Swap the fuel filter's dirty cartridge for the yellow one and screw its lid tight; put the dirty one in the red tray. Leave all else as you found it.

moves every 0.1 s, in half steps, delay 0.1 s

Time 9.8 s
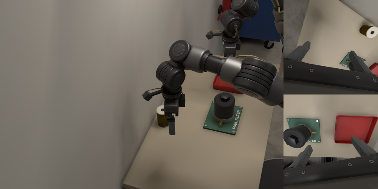C542 R569751560500600500512500599110e606657610 L504741472500600500512500599110e563673446

hold
R500496500 L500496500
R500488500e500488500 L500488500e500488500
R500476500e500476500 L500476500e500476500
R500464500e497462501 L502464501e499462497
R500454500e500456500 L502454501e500456500
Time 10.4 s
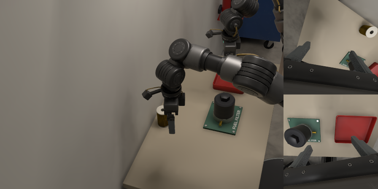C542 R569750560500600500512500599110e607655610 L504739472500600500512500599110e563671446

R500444500e504450500 L500444500e501450506
R500440500e506448501 L500440500e502448508
R502444501e504450500 L500442500e503448507
R502452501e500452500 L500452500e500452500
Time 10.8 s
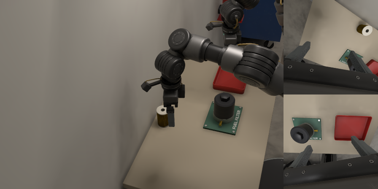C542 R569739560500600500512500599110e607646610 L504729472500600500512500599110e564662447

R500454500e500452500 L500454500e499452497
R501454498e498452499 L500454500e499452497
R501450498e500452500 L500450500e500450500
R502450501e500452500 L500450500e500452500
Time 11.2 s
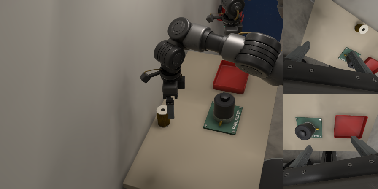C542 R569731560500600500512500599110e607637610 L504720472500600500512500599110e564652447

R502450501e500452500 L500450500e500452500
R500452500e500452500 L500450500e500452500
R500452500e500452500 L500454500e500452500
R500454500e500452500 L500454500e501452498
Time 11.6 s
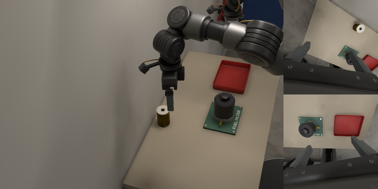C542 R569722560500600500512500599110e607628610 L504711472500600500512500599110e564643447

R500452500e500452500 L501452498e501452498
R500452500e500452500 L501452498e501452498
R500452500e500452500 L502452501e500452500
R500452500e500452500 L502452501e500452500
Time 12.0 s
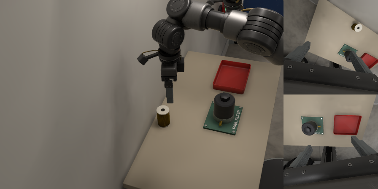C542 R569713560500600500512500599110e607619610 L504702472500600500512500599110e564634447

R500456500e498454499 L500456500e498454499
R500464500e494456499 L500464500e497458493
R500474500e491464499 L500474500e495466492
R500486500 L500486500
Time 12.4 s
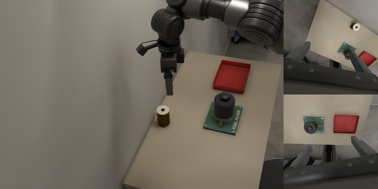C542 R569703560500600500512500599110e607610610 L504692472500600500512500599110e564625447

hold
hold
R500498500
hold
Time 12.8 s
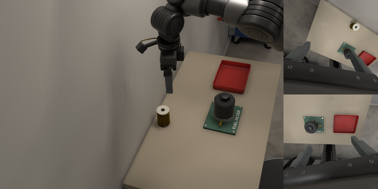C542 R569701560500600500512500599110e606607610 L504691472500600500512500599110e563623446

hold
R497522508500502500500e478514512 L509508508500526500500
R493546519500506500500e458530526 L518520516500558500500
R489576533500510500500e442544532 L528532527500592500500
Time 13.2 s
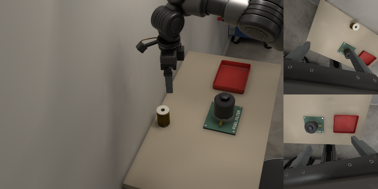C542 R569702560500600500513500599110e606608611 L505691472500600500516500599110e563623446

R486590541500514500500e441548527 L533538535500612500500
R484602544500514500500e439552526 L539542539500626500500e503500480
R484604544500514500500e436558526 L542542538500630500500e492512479
R486604545500514500500e432578538 L542542535500630500500e488516481
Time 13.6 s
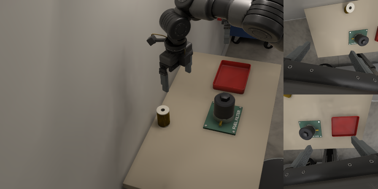C542 R566718567500600500520500598110e594617616 L511698478500600500575500566110e565622443

R484602544500514500500e433588543 L539542536500628500500e485516486
R484602544500514500500e435602551 L539544536501628498500e490510494
R485600543501514503500e445598543 L539544539501630498500e493504503
R489584536501512503500e458590540 L541544537500630500500e500498512
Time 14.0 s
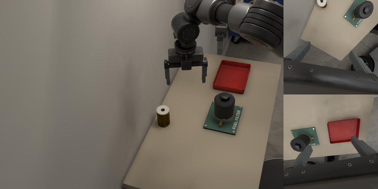C542 R564738575501600499529500596110e581633624 L518706485500600500599500487110e563625440

R493560526502508501500e474570531 L542542538500628500500e490508508
R496532514 L542540535500626500500e487512509
L540542534501626498500e489510514
L540544534500630500500e494502525
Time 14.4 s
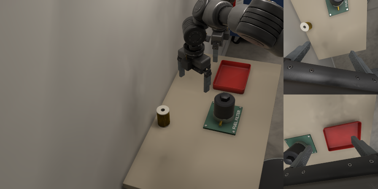C542 R562751581501600500535500594110e575647630 L526715492500600500556500417110e561626442

L542544535500630500500e496500528
L542542538500630500500e496500533
L541542537501628498500e495502535
L541542537501628498500e495502539
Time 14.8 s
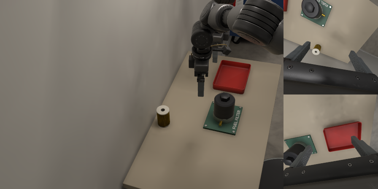C542 R562751581500600500535500594110e575647630 L533722498500600500484500401110e560626447

L541544537500630500500e495504542
L539544536502628501500e496504545
L539544536502628501500
L541542537500626500500
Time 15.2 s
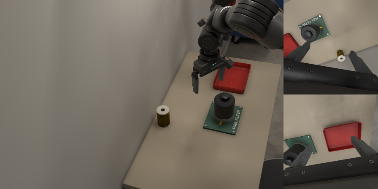C542 R562751581500600500535500594110e575647630 L541732506500600500410500457110e559627456

L541542537500628500500
L541542537501628498500e498510556
L539542536501630498500
L540542534500628500500
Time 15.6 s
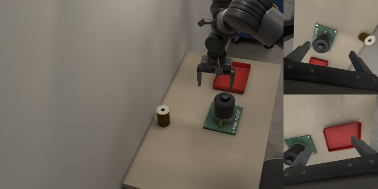C542 R562751581500600500535500594110e575647630 L549740513500600500408500539110e558629465

L542544535500628500500
L541544537500626500500e488534549
L537540535500622500500
L531534529500604500500
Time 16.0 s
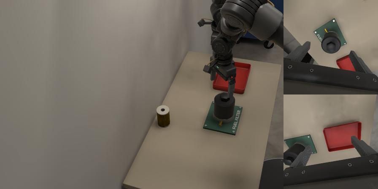C542 R562751581500600500535500594110e575647630 L555747519500600500458500591110e558633476

L524524522500576500500
L516514512500544500500
L507506504
hold
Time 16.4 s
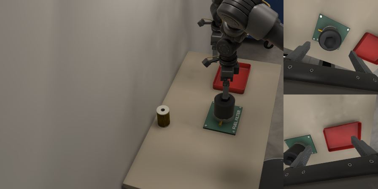C542 R562751581500600500535500594110e575647630 L561753524500600500520501598110e557637483

hold
hold
hold
L498522499
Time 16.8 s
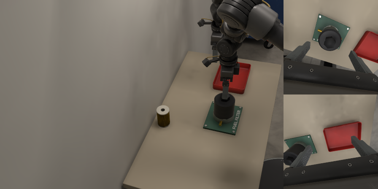C542 R562751581500600500535500594110e575647630 L561754525500600500523500597110e557637483

L498546496e472544504
R500500500 L497574493e455576505
L495586492e448594500
L496590495e451598500
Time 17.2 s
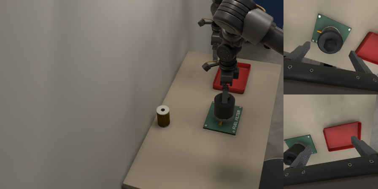C542 R562751581500600500535500594110e575647630 L561761524500600500523500597110e553644484

L499584497
L500566500
L501546498e483552501
L500524500e487534494
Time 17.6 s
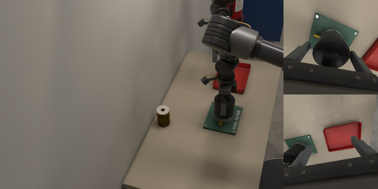C542 R562751581500600500535500594110e575647630 L560776523500600499523500597110e545661486

Le493516496
hold
hold
hold
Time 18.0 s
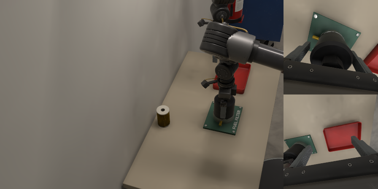C542 R562751581500600500535500594110e575647630 L560780523500600500523500597110e544665485

hold
L500500500500500500460
L500500500500500500460
L500500500500500500460
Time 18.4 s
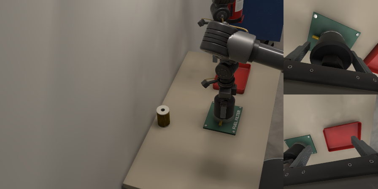C542 R562751581500600500535500594110e575647630 L561780523500600500523500597110e544665485

L502500501500500500460
L501500498500500500460
L499500497500500500490
L499500497500494500490
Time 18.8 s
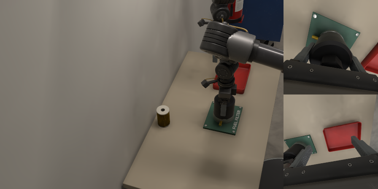C542 R562751581500600500535500594110e575647630 L561780524500600500523500597087e544665485

L499498497500456500490
L499498497500412500500
L501498498500382500500
L501498498500376500500e493514489
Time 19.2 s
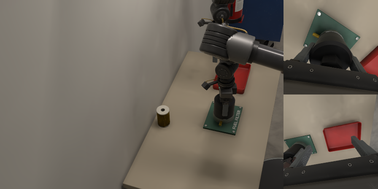C542 R562751581500600500535500594110e575647630 L561780524500600500499500600087e543666484

L501498498500380500500
L500498500500378500500
L500498500500378500500
L500498500500378500500
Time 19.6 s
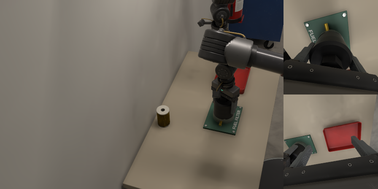C542 R562751581500600500535500594110e575647630 L561780524500600500427500568087e542670482

L500498500500378500500e495514490
L500498500500380500500
L498498499500378500500
L497498501500378500500
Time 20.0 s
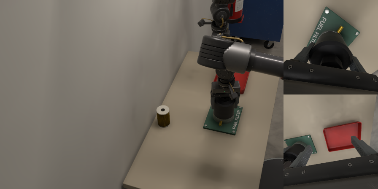C542 R562751581500600500535500594110e575647630 L561780523500600500400500495087e540673479

L497498501500378500500e495516490
L497498501500380500500
L497498501500378500500
L496498500500380500500e496514491
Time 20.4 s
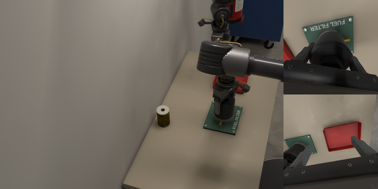C542 R562751581500600500535500594110e575647630 L561780524500600500434500425087e539677477

L496498500500378500500
L496498500500378500500
L497498498500378500500
L497498498500380500500e496512491
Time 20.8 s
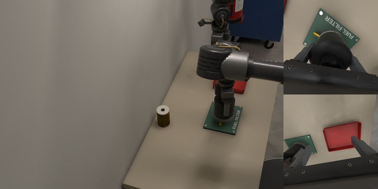C542 R562751581500600500535500594110e575647630 L561780524500600500509500400087e538680476

L497498498500378500500
L495498497500380500500
L495498497500378500500
L498498496500384500500e499512494
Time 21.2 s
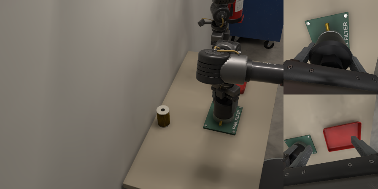C542 R562751581500600500535500594110e575647630 L561780524500600500577500436087e538684474

L498498496500422500500
L498500496500464500500
hold
hold
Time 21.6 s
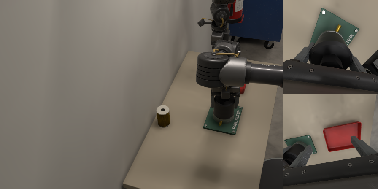C542 R562751581500600500535500594110e575647630 L561780524500600500599500485087e538685474

hold
L498500496500502500510
hold
hold
hold
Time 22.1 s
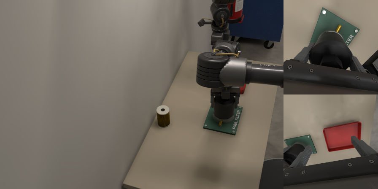C542 R562751581500600500535500594110e575647630 L561780524500600500599500486087e538685474

L501500498500526500500
L502498501500568500500
L502498501500606500500
L502500501500622500500e504482509
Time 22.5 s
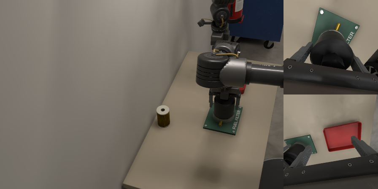C542 R562751581500600500535500594110e575647630 L560780523500600500595500469097e538685473

L501500498500624500500
L500500500500626500500
L500500500500626500500e506478513
L502500501500626500500
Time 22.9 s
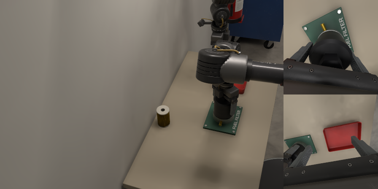C542 R562751581500600500535500594110e575647630 L561780523500600500543500410097e538682475

L500498500500626500500
L500498500500628500500
L500498500502626501500
L501500498500624500500e505480510
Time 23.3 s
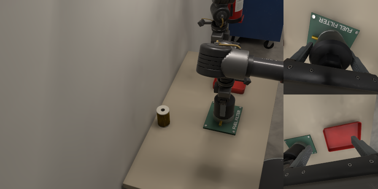C542 R562751581500600500535500594110e575647630 L561780524500600500472500404097e539678477

L501500498500624500500
L500500500500624500500
L501500503500624500500
L500500500500624500500e507478511
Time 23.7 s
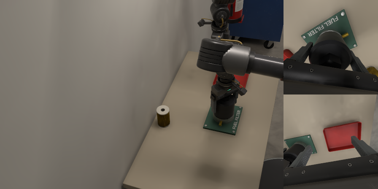C542 R562751581500600500535500594110e575647630 L561780524500600500406500465097e540674479

L500500500500626500500
L500500500500624500500
L502500501500626500500
L500498500500624500500e509478513
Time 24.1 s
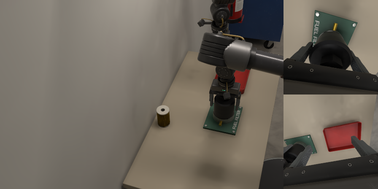C542 R562751581500600500535500594110e575647630 L561780524500600500407500536097e541671481

L501498498500626500500
L500500500501626498500
L502500501501602498500
L500500500500558500500
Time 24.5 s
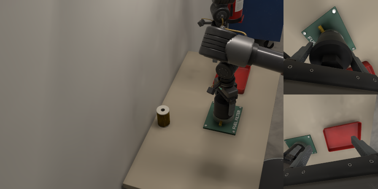C542 R562751581500600500535500594110e575647630 L561780524499600500462500593097e543667483

hold
hold
hold
L500500500500498500460
L500500500500500500460
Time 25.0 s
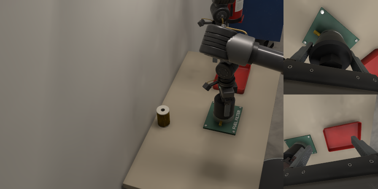C542 R562751581500600500535500594110e575647630 L561780524500600500497500600097e543666484

L501500498500500500460
L501500498500500500460
L500500500500500500490
L500500500500500500490
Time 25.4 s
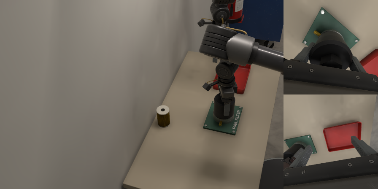C542 R562751581500600500535500594110e575647630 L561780524500600500497500600086e543666484

L500500500500476500490
L500500500500432500500e498504499
L500498500500396500500
L500498500500382500500
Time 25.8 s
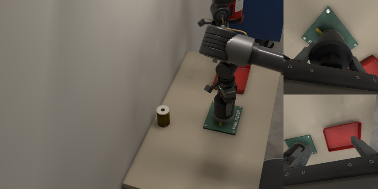C542 R562751581500600500535500594110e575647630 L561780524500600500471500596086e543667483

L500498500500378500500
L500498500500380500500
L500498500500380500500e493516489
L500498500500378500500
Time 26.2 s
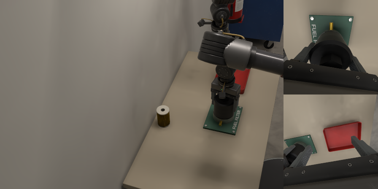C542 R562751581500600500535500594110e575647630 L561780524500600500417500555086e541670481

L500498500500378500500
L500498500500378500500e492516486
L500498500500378500500
L500498500502380501500
